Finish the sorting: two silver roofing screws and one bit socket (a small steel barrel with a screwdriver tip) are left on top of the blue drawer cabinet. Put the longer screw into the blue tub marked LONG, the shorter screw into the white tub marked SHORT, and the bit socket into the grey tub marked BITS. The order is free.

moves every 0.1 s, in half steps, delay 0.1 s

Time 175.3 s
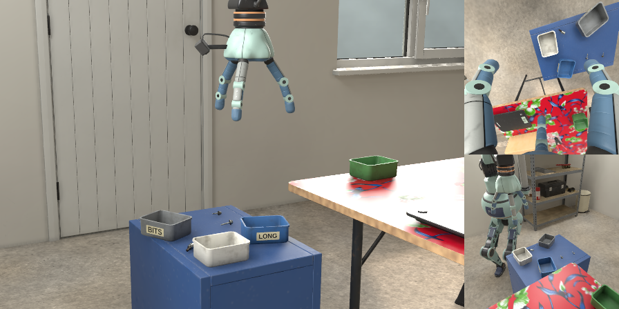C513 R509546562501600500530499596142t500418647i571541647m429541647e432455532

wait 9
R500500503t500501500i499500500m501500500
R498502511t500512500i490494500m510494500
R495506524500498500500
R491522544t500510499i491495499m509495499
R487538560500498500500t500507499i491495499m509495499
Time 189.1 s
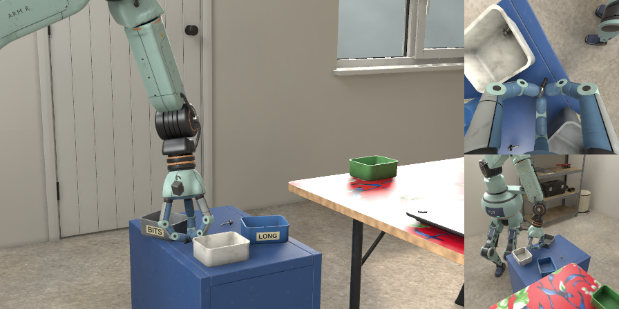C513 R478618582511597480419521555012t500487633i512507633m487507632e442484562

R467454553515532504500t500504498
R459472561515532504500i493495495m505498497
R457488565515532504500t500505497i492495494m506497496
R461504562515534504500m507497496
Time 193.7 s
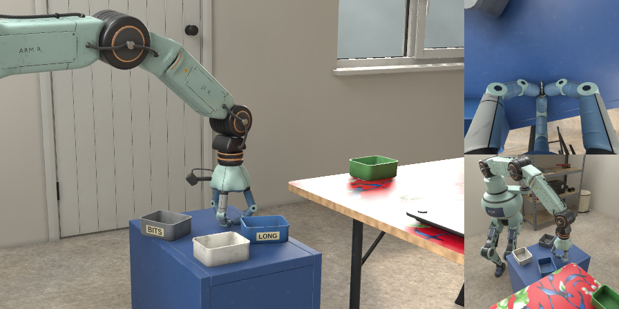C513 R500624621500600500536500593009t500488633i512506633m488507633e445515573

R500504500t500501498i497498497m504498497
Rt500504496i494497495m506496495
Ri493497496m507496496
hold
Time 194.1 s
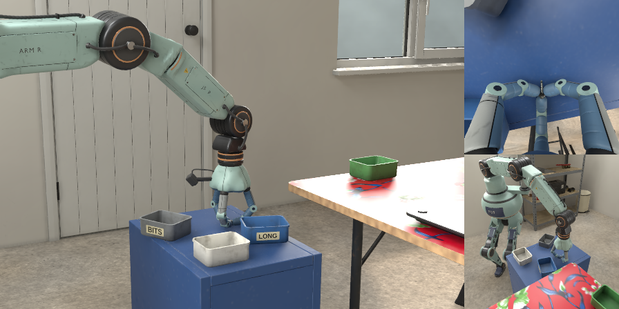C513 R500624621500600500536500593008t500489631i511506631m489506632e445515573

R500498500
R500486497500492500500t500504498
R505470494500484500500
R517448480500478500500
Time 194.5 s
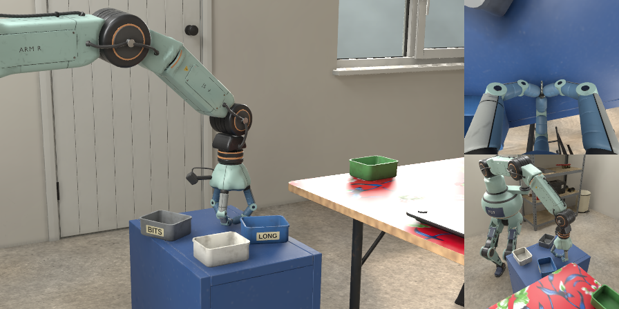C513 R500622621500600500532500595007t500489632i510506632m489506632e445514573

R532436463500472500500
R547440447500468500500
R556456435500468500500
R561480429498470501500
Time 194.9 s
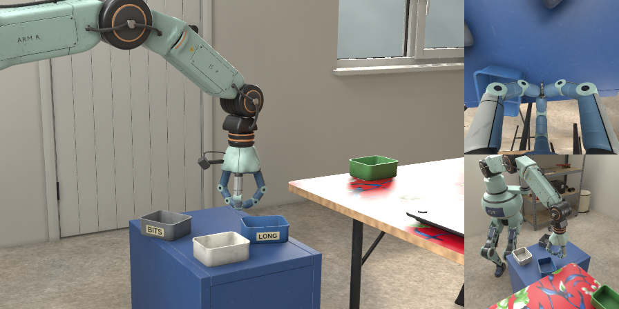C513 R508610612500600500511500599007t500489632i510506632m489506632e447506567

R558506434498470501500
R539526453500472500500
R521532474500478500500
R507526490500486500500
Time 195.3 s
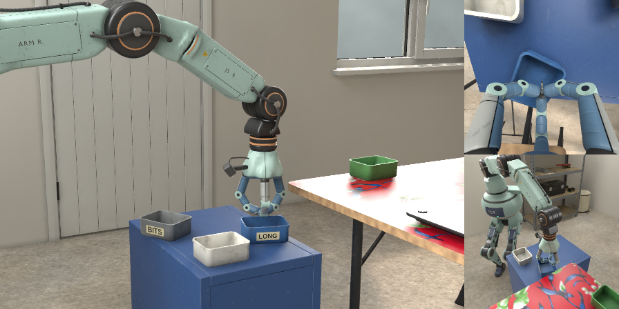C513 R518612599500600500490500600007t500489632i510506632m489506632e451509560

R503514498
R500506500499498498500
Ri495497497m507496495
hold
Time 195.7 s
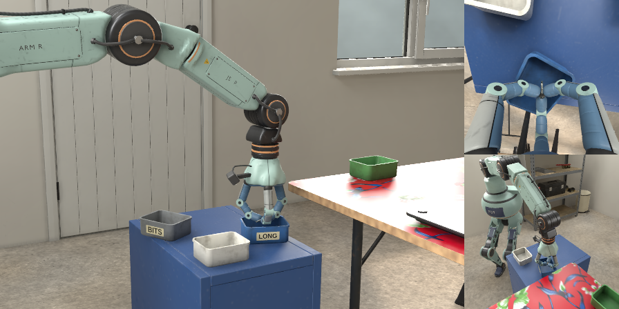C513 R519615598500600500485500599007t500489632i510506632m489506632e452513560

hold
R500498500t500502499i497499498m503498498
R498496501t500501500i499500500m500500501
R498496501t500498500i502501500m498501500
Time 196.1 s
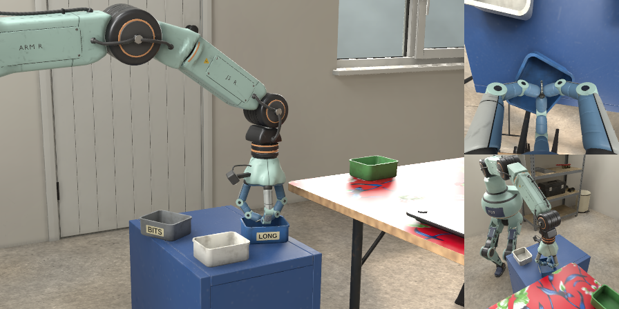C513 R519615598500600499486501599008t500489632i511506632m489506632e452512560

R500492500t500497500i502501500m498501500
R496482498
R491468494t500500499m500500499
R483446490t500488500i510506500m490506500
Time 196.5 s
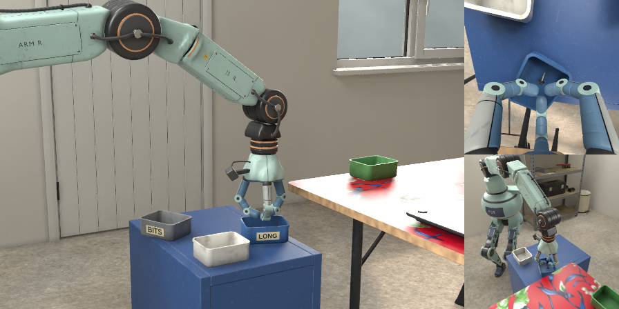C513 R518612598500600499485501599013t500486632i512507632m487507632e452510560

R478426487t500483502i514508500m487508500
R474416485t500486502
R475418487
R482438489t500498499
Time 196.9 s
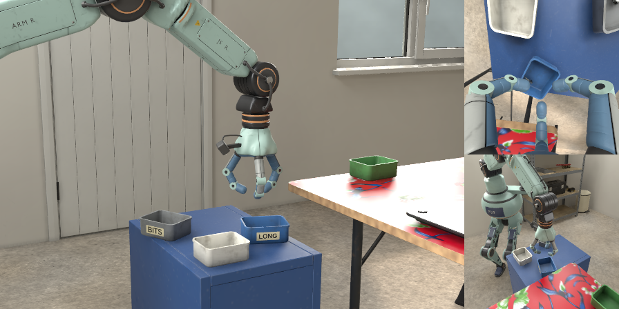C513 R513596596501600500486500599041t500470634i525514632m475514632e449493557

R487456492
R492476496
R496488498
R499496498
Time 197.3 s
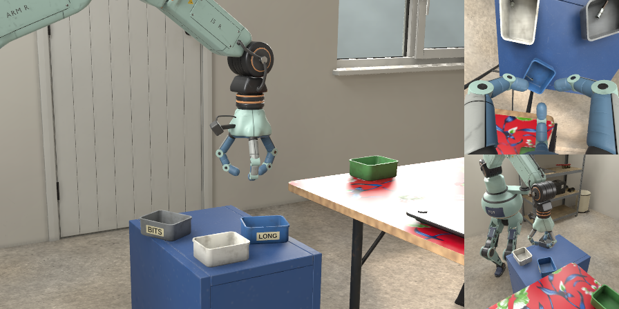C513 R510587594501600500486500599044t500469632i526515632m474515632e446484554

hold
hold
hold
hold
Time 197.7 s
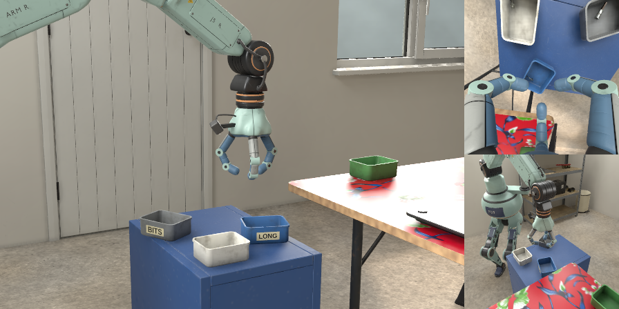C513 R510587594500600500486501599044t500469632i526515632m474515632e446483554

hold
hold
hold
hold
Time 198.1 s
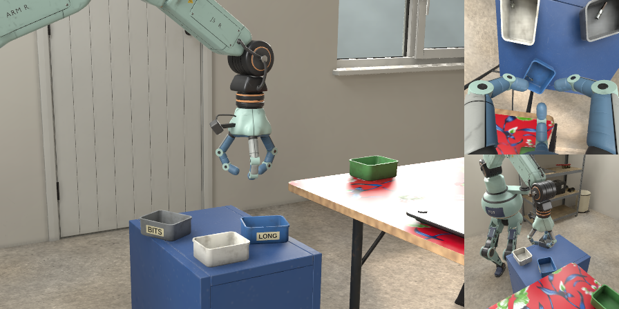C513 R510587594500600499486501599044t500469632i526515632m474515632e446483554

done
